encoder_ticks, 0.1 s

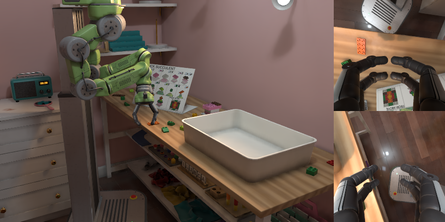R joints -33 -61 57 108 100 147 -40, 242 -191 108, 5 -37 -93, -99 -13 0, 47, tips 18 -31 147, 18 32 147, -18 32 147, -18 -32 147. L joints -6 -54 41 127 118 150 65, 233 181 124, 0 0 -100, -51 86 0, 4, tips 18 10 131, 18 -11 130, -18 -10 131, -18 10 131. Torso joints 729. Base. Camera 263 -1635 627, 5 95 -30, 100 -6 -1
1671,1349,2694,3281,3184,3718,1596,47,18,-31,147,18,32,147,-18,32,147,-18,-32,147,1976,1430,2513,3495,3389,3757,2783,4,18,10,131,18,-11,130,-18,-10,131,-18,10,131,729,0,0,2048

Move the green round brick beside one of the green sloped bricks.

1671,1349,2692,3282,3185,3716,1596,48,18,-32,147,18,32,147,-18,32,147,-18,-32,147,1974,1430,2513,3495,3388,3758,2785,5,18,11,131,18,-10,130,-18,-10,130,-18,11,131,729,-8,-2,2121
